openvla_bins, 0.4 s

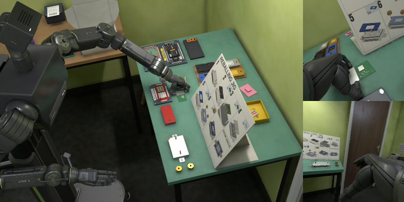R -185 292 1528, 66 13 74, 75 -3 -66, 81, tips 13 -10 103, 18 89 104, 3 90 105, -11 90 102, -24 88 86. L 148 -34 1936, 15 87 48, -97 22 -7, 28, tips 13 -11 91, 13 -67 92, 5 -37 62, -8 -34 55, -18 -33 50. Base. Camera 1404, -10 -68 -73

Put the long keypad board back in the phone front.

128 128 128 128 128 128 255 128 128 128 128 128 128 128 128 128 128 128 128 128 128 128 128 128 128 128 128 128 27 128 124 127 128 133 127 128 128 127 128 128 126 128 128 127 128 128 128
